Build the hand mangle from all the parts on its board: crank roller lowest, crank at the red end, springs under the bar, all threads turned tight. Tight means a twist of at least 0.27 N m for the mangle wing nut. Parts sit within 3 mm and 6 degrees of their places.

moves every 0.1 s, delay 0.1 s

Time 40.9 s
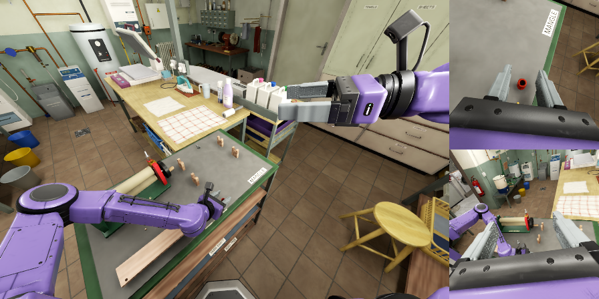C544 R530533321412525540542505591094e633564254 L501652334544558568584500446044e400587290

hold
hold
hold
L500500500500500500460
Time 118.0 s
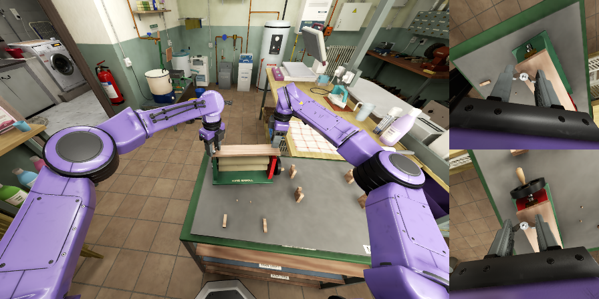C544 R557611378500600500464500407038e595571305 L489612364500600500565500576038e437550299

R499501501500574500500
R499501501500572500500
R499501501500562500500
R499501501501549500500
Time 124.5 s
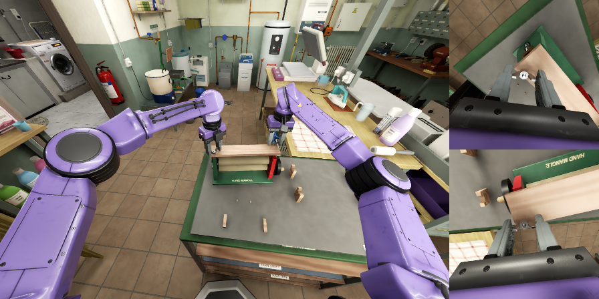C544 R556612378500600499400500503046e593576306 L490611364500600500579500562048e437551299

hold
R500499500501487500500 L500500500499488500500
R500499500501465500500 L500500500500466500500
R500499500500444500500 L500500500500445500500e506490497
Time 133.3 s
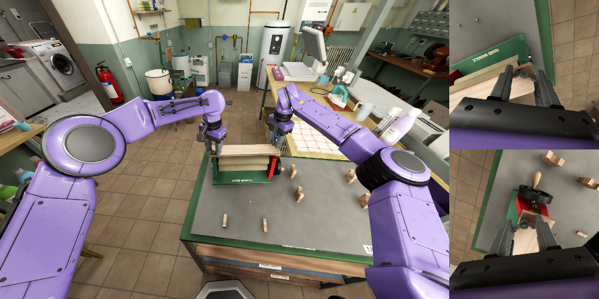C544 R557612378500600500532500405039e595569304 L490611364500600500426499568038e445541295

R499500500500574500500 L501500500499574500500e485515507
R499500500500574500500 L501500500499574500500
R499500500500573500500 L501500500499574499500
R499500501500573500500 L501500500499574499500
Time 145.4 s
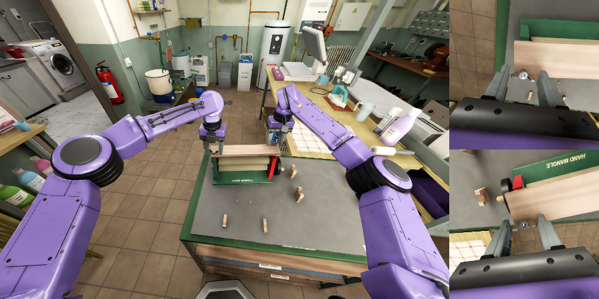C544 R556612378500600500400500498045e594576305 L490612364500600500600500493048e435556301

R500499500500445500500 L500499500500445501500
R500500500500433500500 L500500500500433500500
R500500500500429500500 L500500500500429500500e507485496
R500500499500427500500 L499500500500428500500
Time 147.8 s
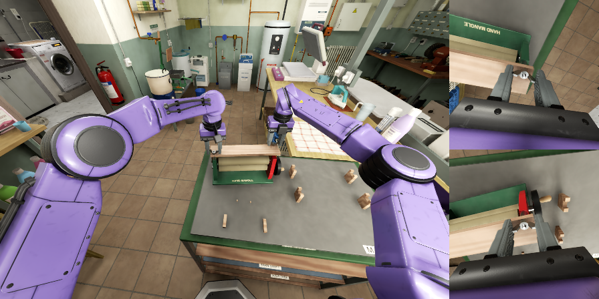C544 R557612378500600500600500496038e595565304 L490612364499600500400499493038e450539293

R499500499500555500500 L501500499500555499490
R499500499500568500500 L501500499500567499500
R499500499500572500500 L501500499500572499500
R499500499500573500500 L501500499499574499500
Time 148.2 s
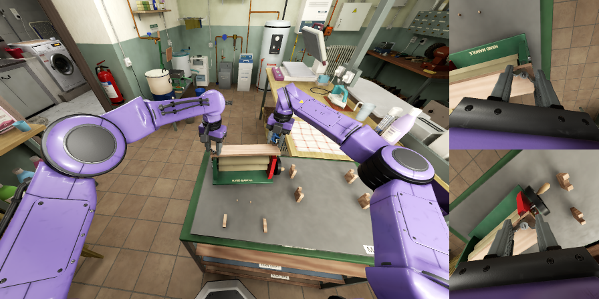C544 R557612378500600500576500435038e595566304 L490611364499600500418499557038e445541294

R499500500500573500500e500511501 L501500499499574500500e485515509
R499500500500574500500 L501500500499574500500
R499500500500574500500 L501500500499572499500
R499500500500574500500 L501500500499570499500
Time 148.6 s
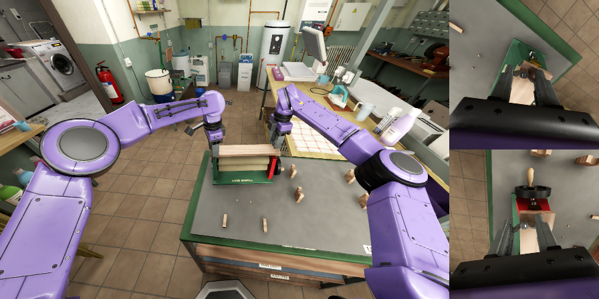C544 R557612378500600500503500400038e595570305 L490612364499600501487499599038e441545297

R499500500500574500500 L501500500499557499500
R499500500500574500500 L501500500499537500500
R499500501500573500500
R499500501500573500500
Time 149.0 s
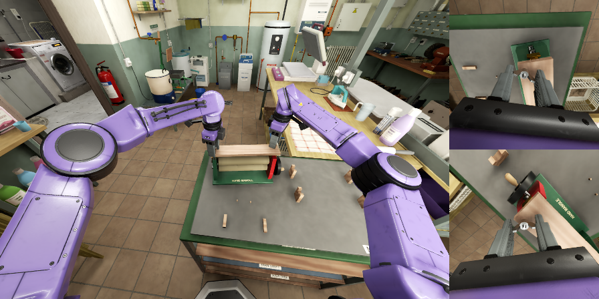C544 R557612378500600500428500431038e595573305 L490612364500600501534499594038e439548298

R499500501500567500500
R499500501500557500500
R499500501500541500500
R499500501500524500500
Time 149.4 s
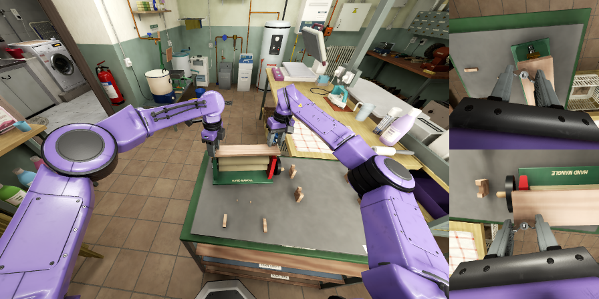C544 R557612378500600500400500491038e594575305 L490612364500600501535499594038e439548298

hold
hold
hold
hold
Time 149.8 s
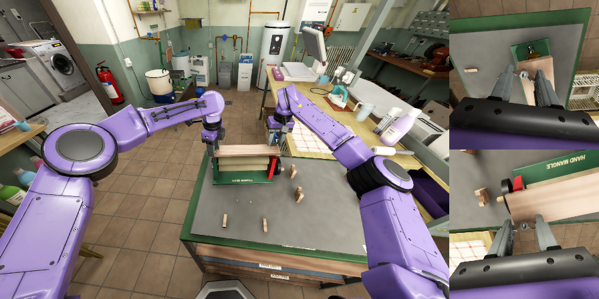C544 R557612378500600500400500500038e594576305 L490612364500600501535499594038e439548298

R500500501500500500510
R500500501500500500508
hold
hold
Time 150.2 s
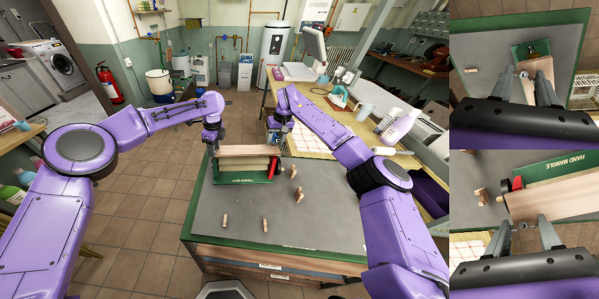C544 R557612378500600500400500500046e594576305 L490612364500600501536500593038e439548298

R501500500500488500500
R500500501501466500500e501500500
R500500501501445500500
R500500500500433500500
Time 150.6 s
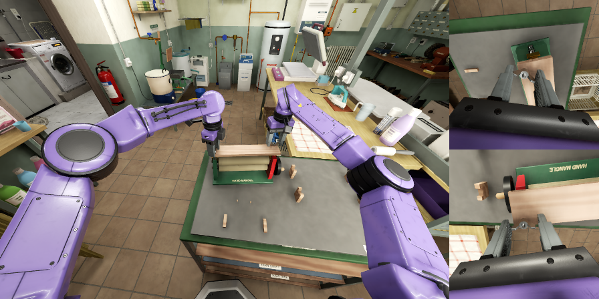C544 R556612378500600500404500471046e594575305 L490612364500600501536500593038e439548298

R501500500500428500500
R501500500500427500500
R501500500500427500500
R500500500500428500500
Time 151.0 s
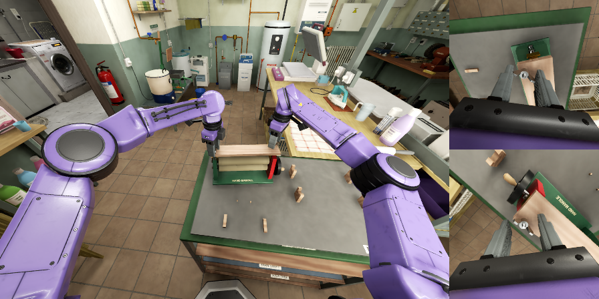C544 R557612378500600500457500410046e595572305 L490612364500600500536500593038e439548298

R500500500500428500500
R500500500500427500500
R501500501500427500500
R501500501500427500500
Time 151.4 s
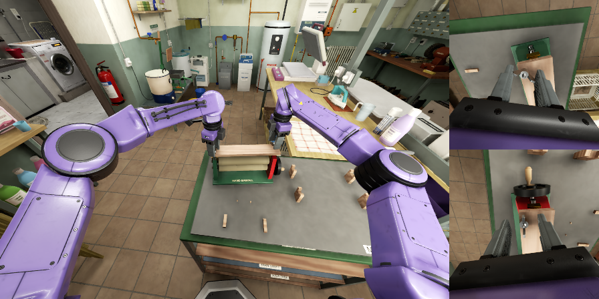C544 R556612378500600500537500407046e595568304 L490612364500600500536500593038e439548298

R500500500500427500500
R500500500500427500500
R500500500500427500500
R501500500500428500500e501496499
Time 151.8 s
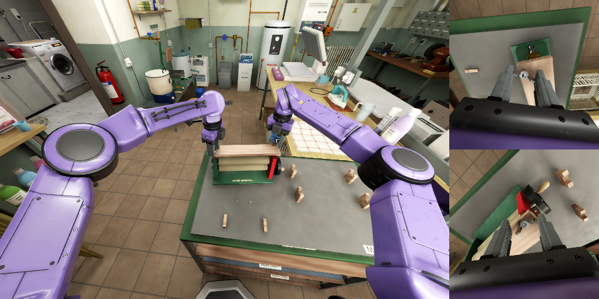C544 R556612378500600500594500466046e595565304 L490612364500600500536500593038e439548298

R501500500500440500500
R501500500500462501500
hold
hold
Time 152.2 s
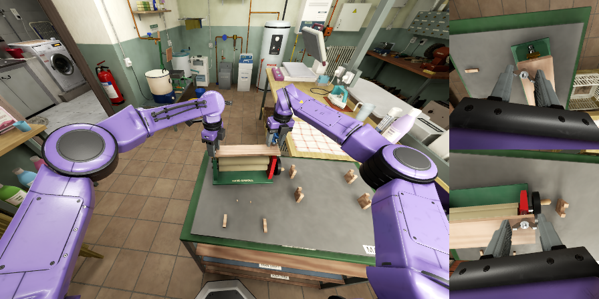C544 R557612378500600500598500518046e595565304 L490612364500600500536500593038e439548298

R500500501500499500484
hold
hold
hold
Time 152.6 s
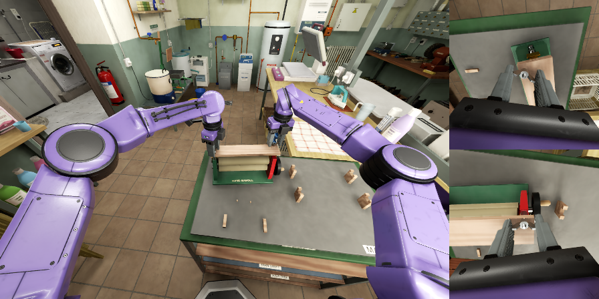C544 R557612378500600500598500519038e595565304 L490612364500600500536500593038e439548298

R500500500500513500500
R500500500500535500500
R500500500500556500490
R500500500500567500500
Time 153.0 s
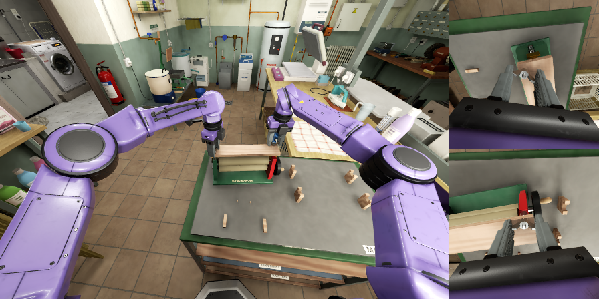C544 R557612378500600500599500488038e595566304 L490612364500600500536500593038e439548298

R500500500500571500500
R499500500500572500500
R499500500500573500500
R499500500500573500500e498511503
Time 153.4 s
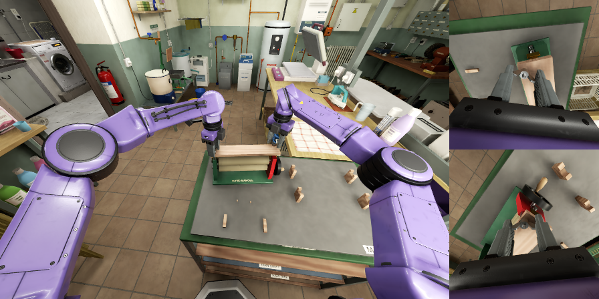C544 R557612378500600500559500420038e595568304 L490612364500600500537500593038e439548298

R499500500500573500500
R499500500500573500500
R499500500500573500500
R499500500500573500500
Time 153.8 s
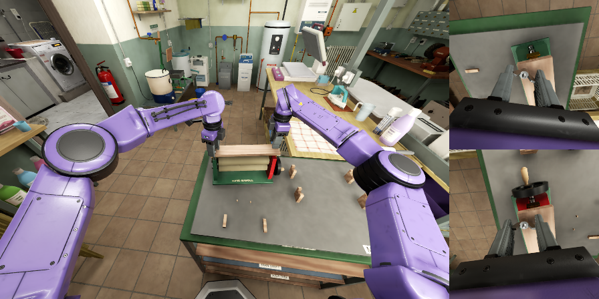C544 R557612378501600500480500402038e595571305 L490612364500600500537500593038e439548298

R499500500500573500500
R499500500500573500500
R499500500500568500500
R500500500501561500500
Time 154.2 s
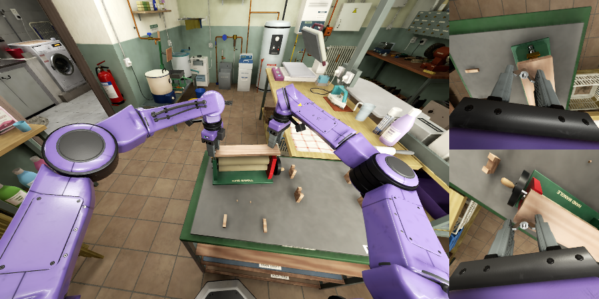C544 R557612378500600499415500448038e594574305 L490612364500600500537500593038e439548298

R500500500501546500500
R500500500501528500500
R500500500500514500500
hold
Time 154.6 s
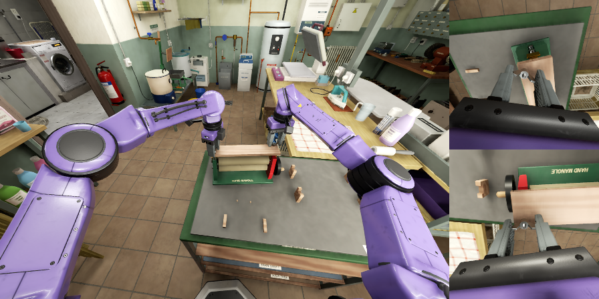C544 R557612378500600500401500485038e594575305 L490612364500600500537500593038e439548298

hold
hold
R500500500500502500510 L501500500500501499510
hold
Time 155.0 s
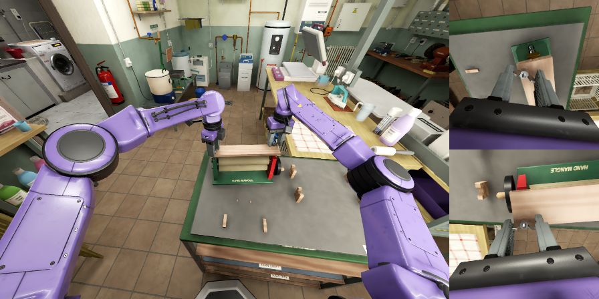C544 R557612378500600500401500486048e594575305 L490612364500600500537500593043e439548298

hold
L499500500500500500500
R500499500 L499499499
R500493500 L499492499
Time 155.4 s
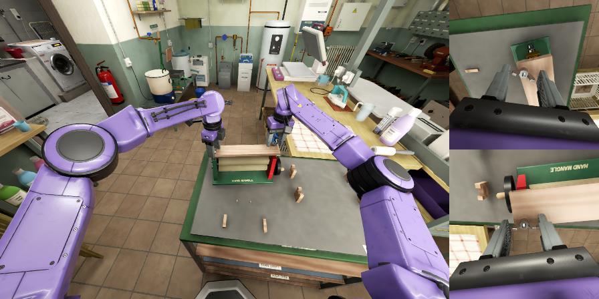C544 R557612378500600500401500487048e594575305 L490612364500600500537500593048e438548298

R500485500 L499483499
R501473497 L497471497e498491496
R503463493 L494462492e493485493
R508458481 L485457481
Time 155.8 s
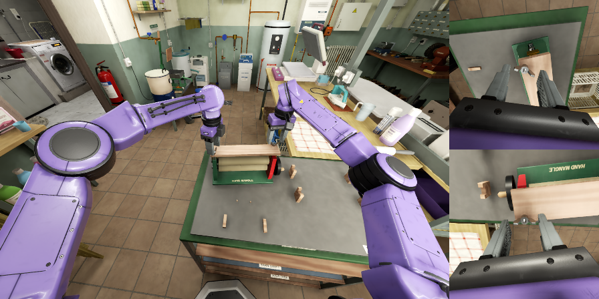C544 R557605377500600500401500487048e594571305 L489604363500600500537500593048e438545296

R513457470 L476459469
R517464462 L470466462
R518472460 L470474461
R515482468 L475483469
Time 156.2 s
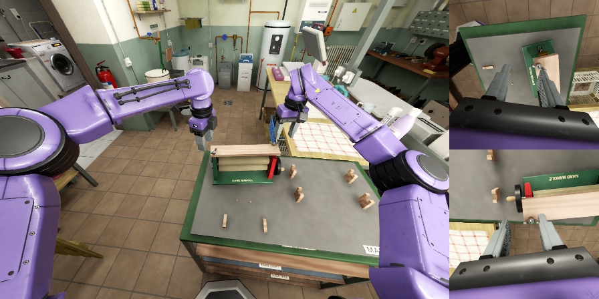C544 R562593367500600501401500487048e603566299 L481592353500600501537499593048e425535290

R511489477 L482490479
L490495489
hold
R501500499
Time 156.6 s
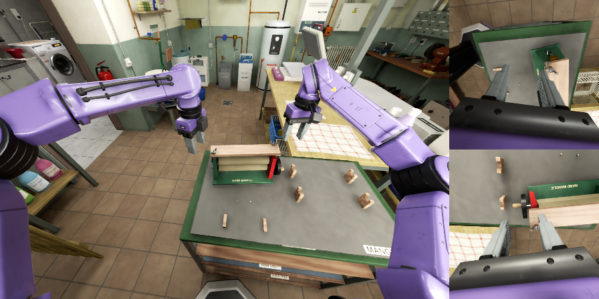C544 R565590361500600500401500487048e608565296 L476589347500600501537499593048e419532285

hold
hold
hold
hold
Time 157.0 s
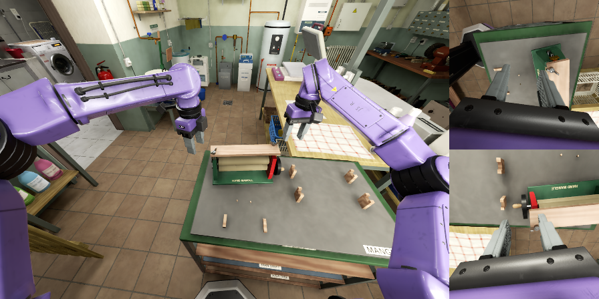C544 R565590361500600500401500487048e608565296 L476589347500600500537500593048e419532285

hold
hold
hold
hold
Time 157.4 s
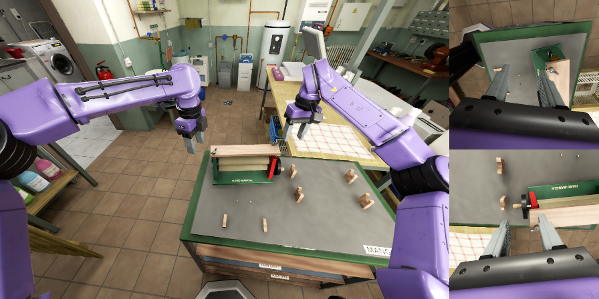C544 R565590361500600500401500487048e608565296 L476589347500600500537500593048e420532285

done
